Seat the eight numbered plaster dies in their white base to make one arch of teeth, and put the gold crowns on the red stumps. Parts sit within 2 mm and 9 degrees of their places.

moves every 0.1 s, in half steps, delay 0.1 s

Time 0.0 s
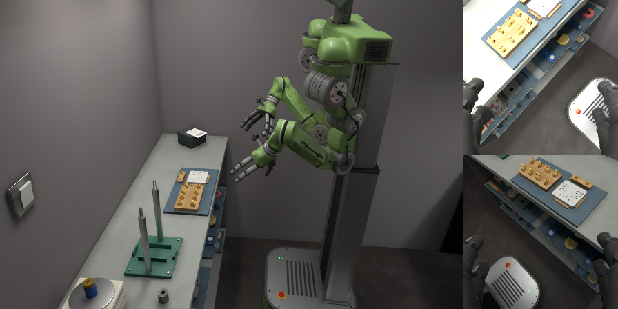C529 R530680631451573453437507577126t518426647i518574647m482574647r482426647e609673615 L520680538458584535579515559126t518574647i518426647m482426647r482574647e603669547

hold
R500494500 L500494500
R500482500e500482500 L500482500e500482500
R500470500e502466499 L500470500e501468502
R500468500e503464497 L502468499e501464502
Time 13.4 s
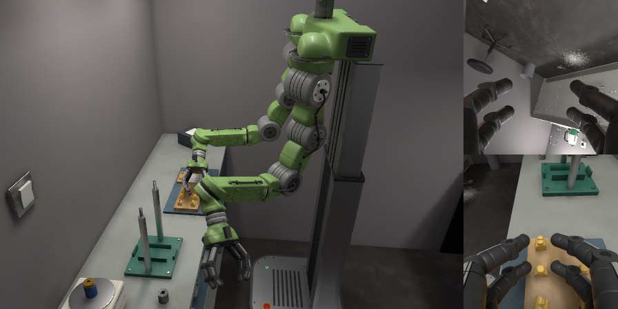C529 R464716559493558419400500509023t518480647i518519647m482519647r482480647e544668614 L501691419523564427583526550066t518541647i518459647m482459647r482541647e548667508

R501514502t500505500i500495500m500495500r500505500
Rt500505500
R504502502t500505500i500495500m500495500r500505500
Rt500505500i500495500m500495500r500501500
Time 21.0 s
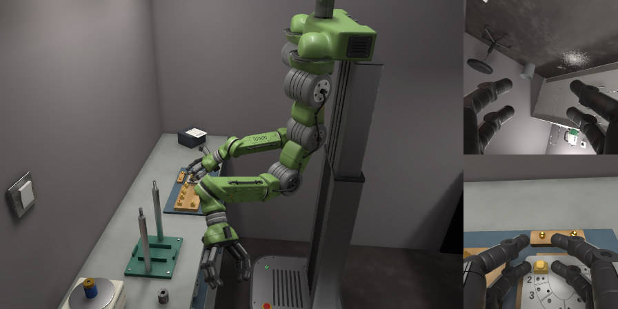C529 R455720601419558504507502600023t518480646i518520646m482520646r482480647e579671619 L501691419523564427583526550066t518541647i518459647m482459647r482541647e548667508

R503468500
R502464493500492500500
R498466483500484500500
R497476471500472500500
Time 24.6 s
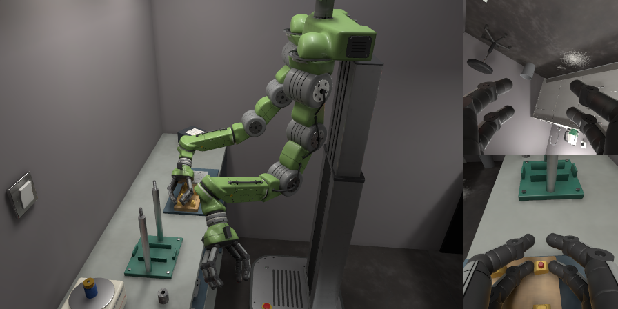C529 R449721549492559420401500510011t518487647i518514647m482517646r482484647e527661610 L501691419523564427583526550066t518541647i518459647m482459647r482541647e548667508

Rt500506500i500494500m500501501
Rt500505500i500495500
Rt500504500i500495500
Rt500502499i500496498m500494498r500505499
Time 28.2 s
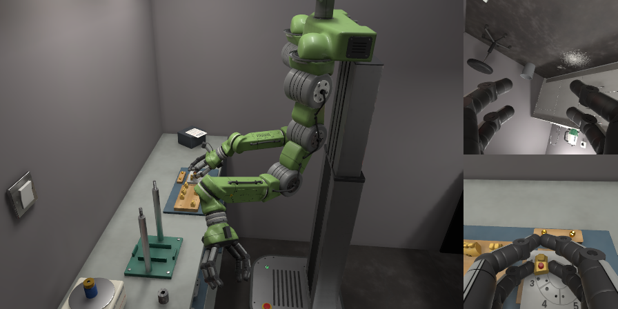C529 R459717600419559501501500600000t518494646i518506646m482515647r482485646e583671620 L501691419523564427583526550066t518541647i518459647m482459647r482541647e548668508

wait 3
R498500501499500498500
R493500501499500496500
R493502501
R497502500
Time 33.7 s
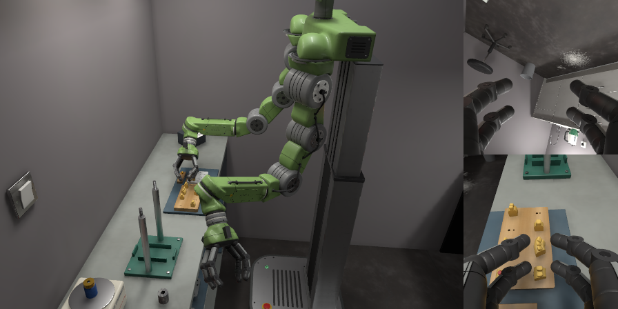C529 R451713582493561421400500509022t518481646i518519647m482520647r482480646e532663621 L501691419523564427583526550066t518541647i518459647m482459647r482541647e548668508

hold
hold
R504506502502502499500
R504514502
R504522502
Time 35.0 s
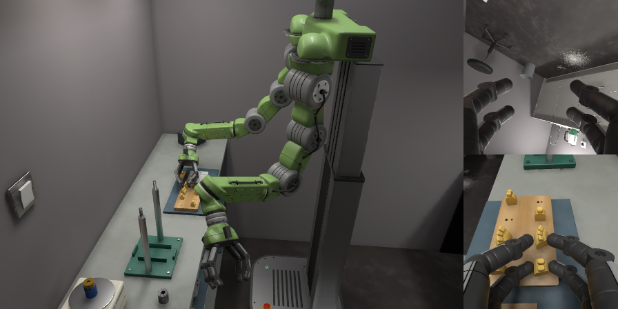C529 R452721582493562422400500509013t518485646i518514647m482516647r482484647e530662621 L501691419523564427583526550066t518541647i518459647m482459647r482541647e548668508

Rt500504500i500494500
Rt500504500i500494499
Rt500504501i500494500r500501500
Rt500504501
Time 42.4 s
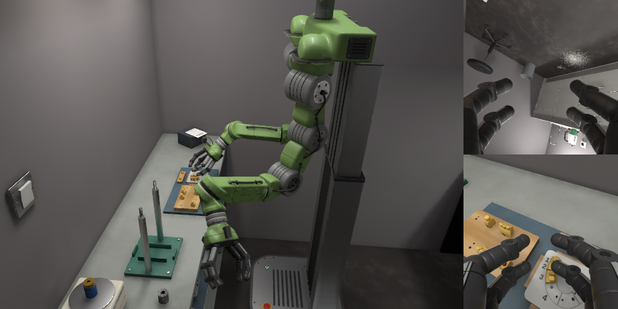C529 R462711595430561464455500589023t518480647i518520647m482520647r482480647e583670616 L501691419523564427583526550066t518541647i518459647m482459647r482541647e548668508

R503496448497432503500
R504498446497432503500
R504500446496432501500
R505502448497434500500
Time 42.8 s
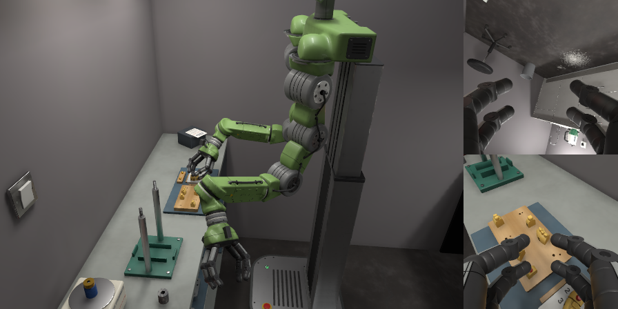C529 R463711583452560436420499560023t518480647i518520647m482520647r482480647e570672616 L501691419523564427583526550066t518541647i518459647m482459647r482541647e548668508

R503506455497440500500
R503510461497448500500
R504510470497462500500
R504508480499474498500
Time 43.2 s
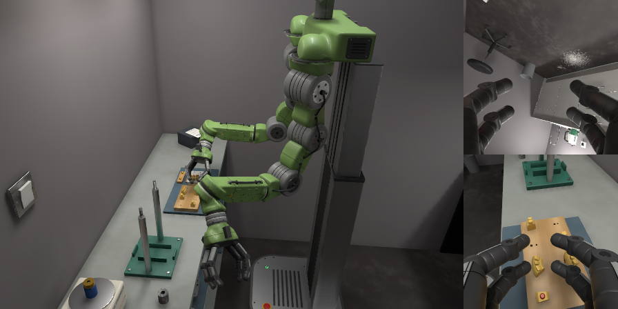C529 R464712573483558420402499521023t518480647i518520647m482520647r482480647e552670617 L501691419523564427583526550066t518541647i518459647m482459647r482541647e548668508

R504506489
R503502497500496500500
hold
hold
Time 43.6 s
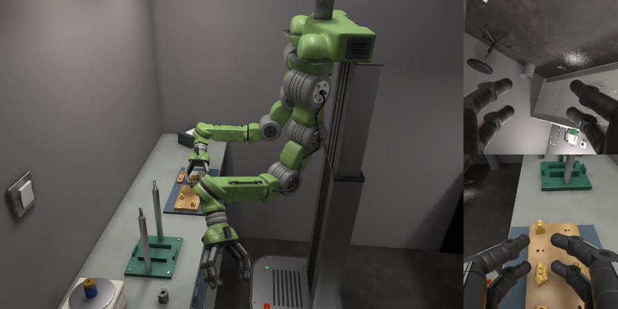C529 R465713569492557418400500509023t518480647i518520647m482520647r482480647e546669617 L501691419523564427583526550066t518541647i518459647m482459647r482541647e548668508

R501506502500498500500
R501516502
R501522502500498500500
R501526502
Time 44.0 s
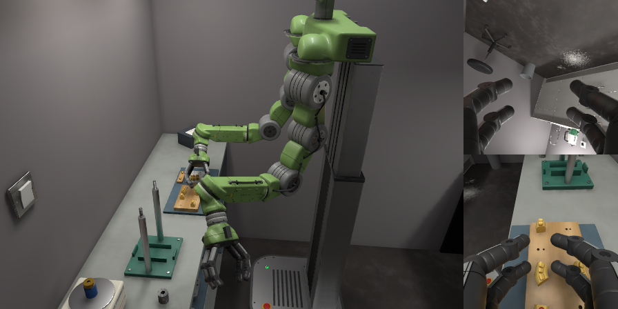C529 R465715570493557418400500508023t518480647i518520647m482520647r482480647e545668617 L501691419523564427583526550066t518541647i518459647m482459647r482541647e548668508

R501522502
R504518502t500503500i500496500m500497500r500503500
R501510502t500505500i500494500m500494500r500506500
Rt500505500
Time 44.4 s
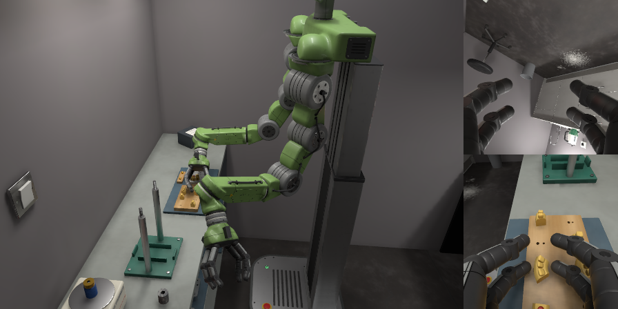C529 R465720570494557418400500508022t518481647i518519647m482520647r482480647e544668617 L501691419523564427583526550066t518541647i518459647m482459647r482541647e548668508

Rt500505500i500494500m500494500r500506500
R501500502t500505500i500494500m500499500r500501500
Rt500505500i500494500
Rt500505500i500494500
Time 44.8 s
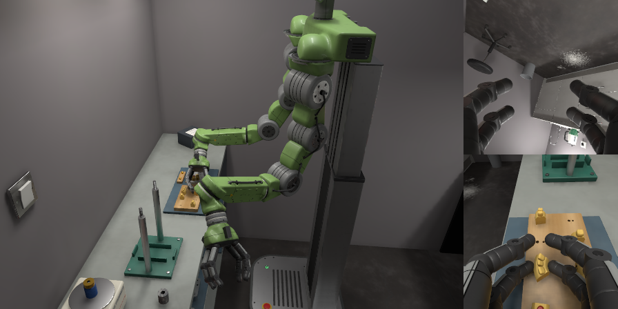C529 R465721570494557418400500508010t518487647i518513647m482515647r482484647e544668617 L501691419523564427583526550066t518541647i518459647m482459647r482541647e548668508

Rt500505500i500494499m500499499r500501499
Rt500505500
Rt500502499i500496498m500494498r500506498
Rt500502498i500495498m500493498r500508498
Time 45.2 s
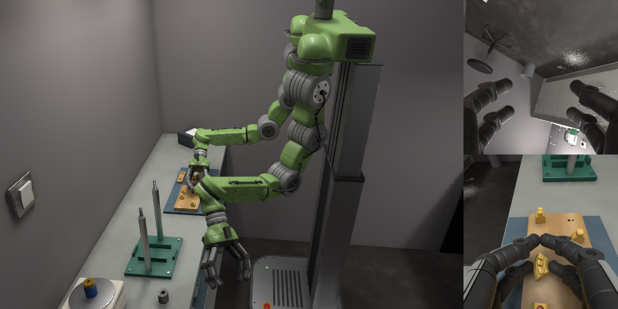C529 R465721570494557418400500508000t518493647i518507647m482516647r482484647e544668617 L501691419523564427583526550066t518541647i518459647m482459647r482541647e548668508

Rt500503498i500494497m500491498r500509498
Ri500494498m500492498
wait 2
R503494500
R503488500
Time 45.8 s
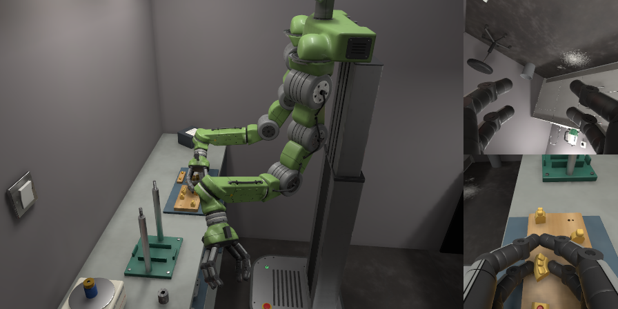C529 R465721570493557418400500508000t518493646i518505647m482515647r482485647e544668617 L501691419523564427583526550066t518541647i518459647m482459647r482541647e548668508

R501480502
R501472504500500500500
R503466519500508500500
R505464540500520500500
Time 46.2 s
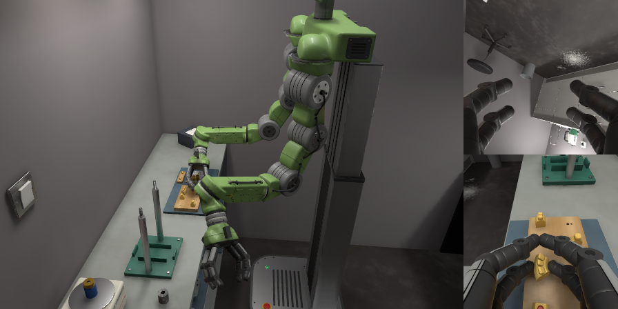C529 R464717570493558418400500508000t518493646i518505647m482515647r482485647e545668617 L501691419523564427583526550066t518541647i518459647m482459647r482541647e548668508

R509466572500536500500
R512474597500550500500
R514484609498556501500t500503498i500496497
R512494603498554501500i500496497
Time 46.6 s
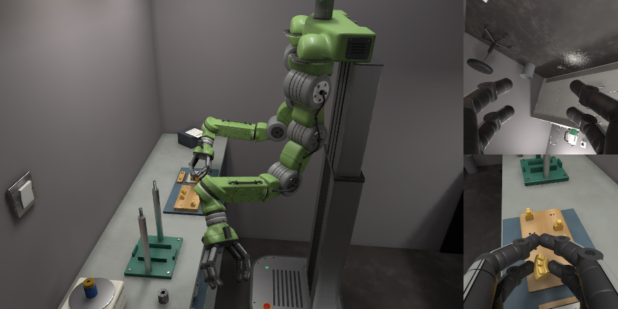C529 R465711584474558423405500532000t518493646i518505647m482515647r482485647e558670618 L501691419523564427583526550066t518541647i518459647m482459647r482541647e548668508

R508506583500542500500i500496498
R504514557500530500500t500502499
R502522530500516500500
R502526511
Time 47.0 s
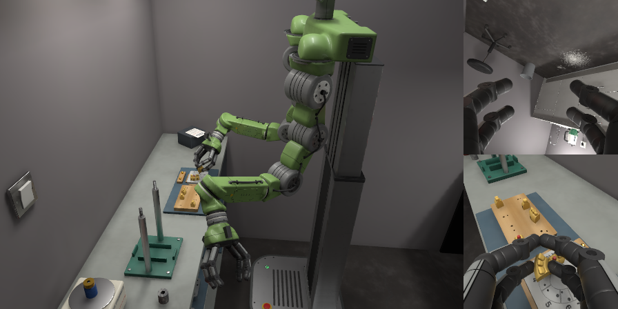C529 R466711602452557434419500559000t518493646i518506646m482515647r482485647e569671616 L501691419523564427583526550066t518541647i518459647m482459647r482541647e548668508

R501522502
R503520500
R503514500
R503508500
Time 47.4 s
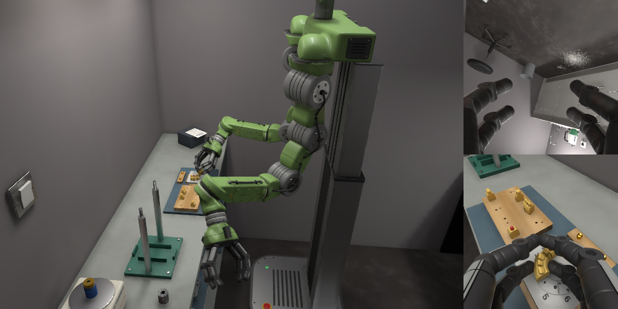C529 R466716603450557435421500561000t518493646i518506646m482515647r482485647e569671616 L501691419523564427583526550066t518541647i518459647m482459647r482541647e548668508

R503504500
hold
hold
hold
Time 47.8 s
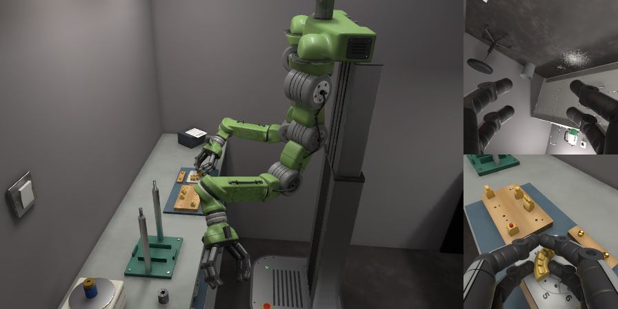C529 R466717603450557435421500561000t518493646i518506646m482515647r482485647e569672616 L501691419523564427583526550066t518541647i518459647m482459647r482541647e548668508

hold
R499500498
R499500496
R500502497499500498500
R500502500
R500504500
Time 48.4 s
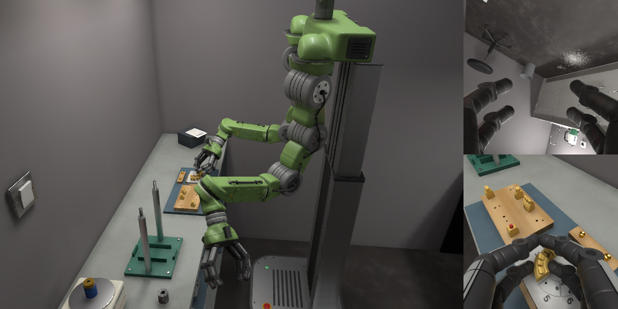C529 R466718602450558435421501561000t518493646i518506646m482515647r482485647e569672616 L501691419523564427583526550066t518541647i518459647m482459647r482541647e548668508

R501504502
R503506500t500502499
R503504500
hold
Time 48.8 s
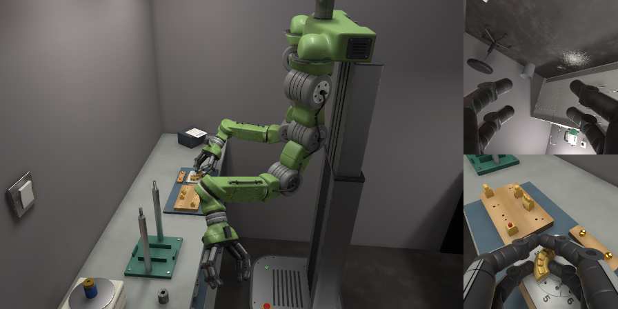C529 R466719602450557435421501561000t518493646i518505646m482515647r482485647e568672616 L501691419523564427583526550066t518541647i518459647m482459647r482541647e548668508

R501500502
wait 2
R503504500
R503508500
R501508502
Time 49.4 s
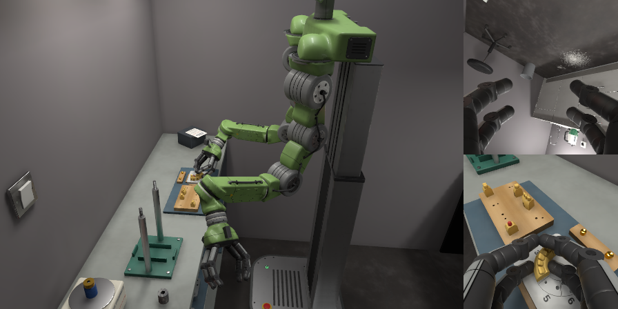C529 R466720602450557435421501561000t518492646i518505646m482515647r482485647e568672616 L501691419523564427583526550066t518541647i518459647m482459647r482541647e548668508

R501504502t500502499i500497498
Rt500498500i500501500m500495498r500505498
Rt500492501i500510501m500501499r500499499
Rt500488500i500515501m500504499r500496499
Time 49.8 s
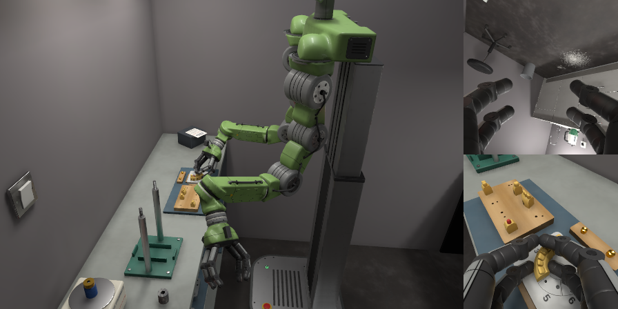C529 R466721602450557435421501561000t518491646i518506646m482515647r482485647e568672617 L501691419523564427583526550066t518541647i518459647m482459647r482541647e548668508

Rt500489500m500505499r500495499
Rt500494500m500504500
Rm500502500r500498500
Ri500501500
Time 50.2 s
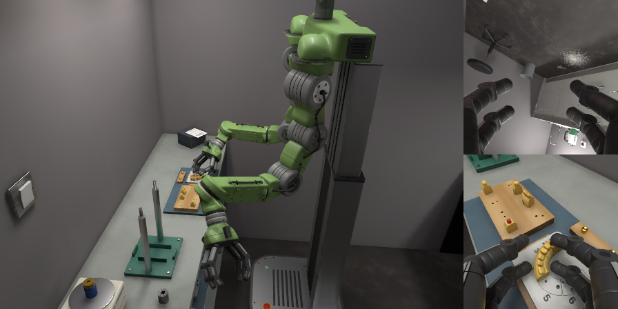C529 R466721602450557435421501561025t518479646i518520647m482520646r482480646e568672617 L501691419523564427583526550066t518541647i518459647m482459647r482541647e548668508

hold
Rt500501500i500499500
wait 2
R501492502
R501484502
R503474500
R500468497500498500500
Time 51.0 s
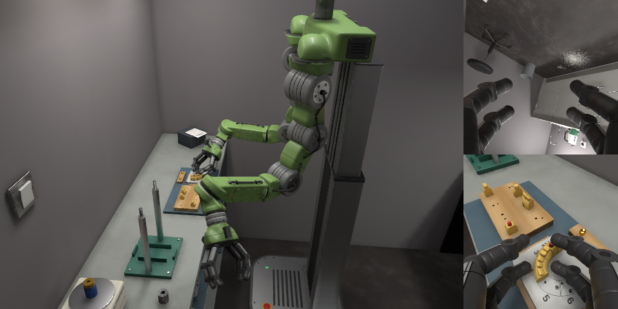C529 R466719602450558435421501561023t518480646i518519647m482520646r482480646e568672616 L501691419523564427583526550066t518541647i518459647m482459647r482541647e548668508

R492464481502490499500
R480466462502480499500
R464476433504464499500
R452486410504452499500
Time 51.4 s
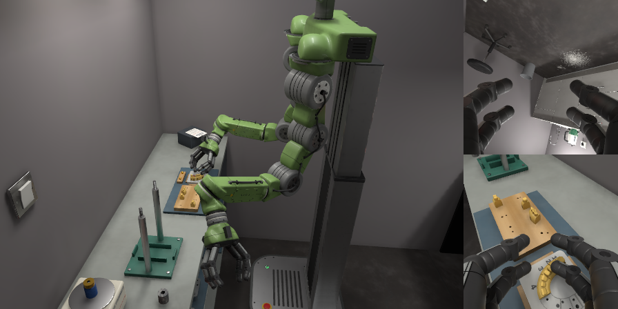C529 R463712596457559431415501553023t518480646i518519647m482520646r482480646e565671617 L501691419523564427583526550066t518541647i518459647m482459647r482541647e548668508

R447498398506446498500
R448506400506446498500
R461508420506458500500
R476508447503472500500
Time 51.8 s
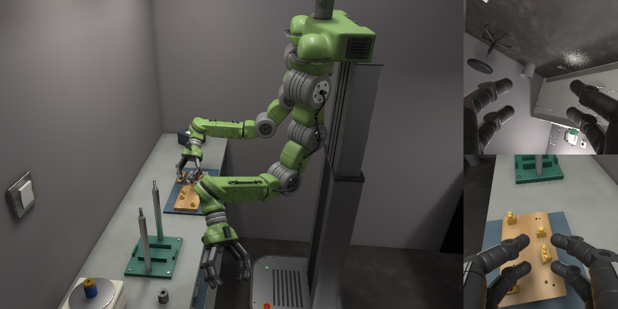C529 R453713575486562423402500518023t518480646i518519647m482520646r482480646e541666619 L501691419523564427583526550066t518541647i518459647m482459647r482541647e548668508

R491504474503484500500
hold
R504500502
hold
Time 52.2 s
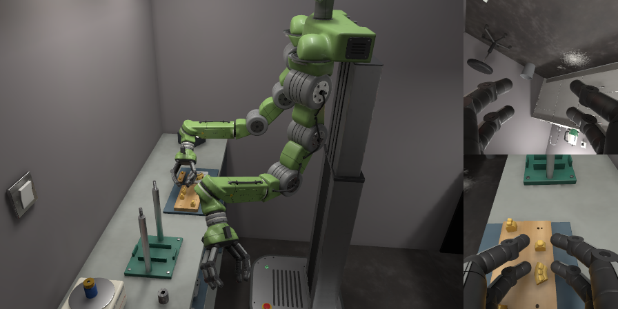C529 R451713570494563423400500508023t518480646i518519647m482520646r482480646e531662617 L501691419523564427583526550066t518541647i518459647m482459647r482541647e548668508

hold
R501506502500502500500
R501516502
R504524502498502501500
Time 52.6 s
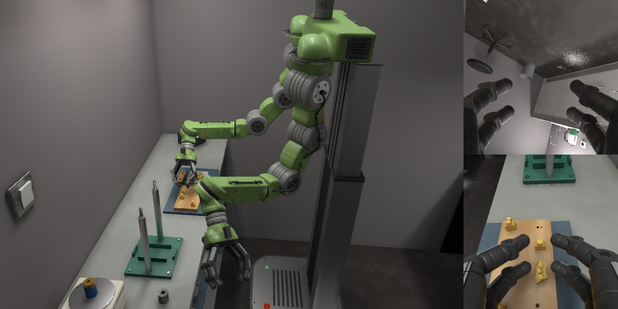C529 R450715570493563423400500509023t518480646i518519647m482520646r482480646e531663617 L501691419523564427583526550066t518541647i518459647m482459647r482541647e548668508

R504524502498502501500
R504522502
R501516502t500502500i500497500m500498500r500502500
R501510502t500505500i500494500m500496500r500505500
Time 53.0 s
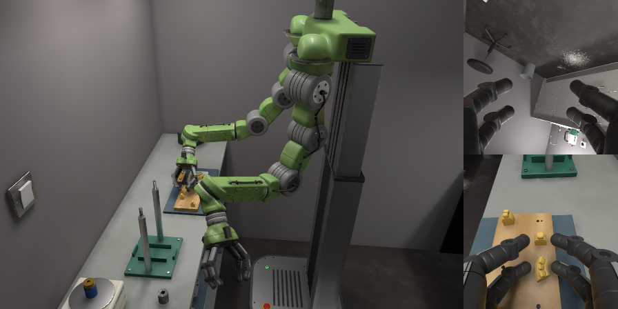C529 R451720570492563423401500510023t518480646i518519647m482520646r482480646e531663617 L501691419523564427583526550066t518541647i518459647m482459647r482541647e548668508

R501506502m500496500
Rt500505500i500494499m500496500r500505500
Rt500505500i500494499m500496500r500505500
Rt500505500i500495500m500500501r500499500
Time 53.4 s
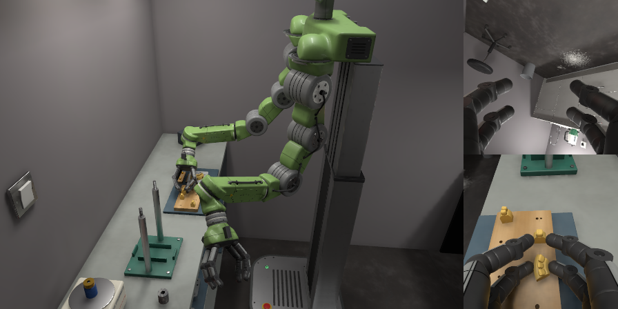C529 R451721571492563423401500510011t518486646i518513647m482516647r482484647e531663617 L501691419523564427583526550066t518541647i518459647m482459647r482541647e548668508

Rt500505500i500496500m500501500r500499500
Rt500505500i500496500m500500499
Rt500505500i500495500m500500499
Rt500503500i500498500m500499500r500501500
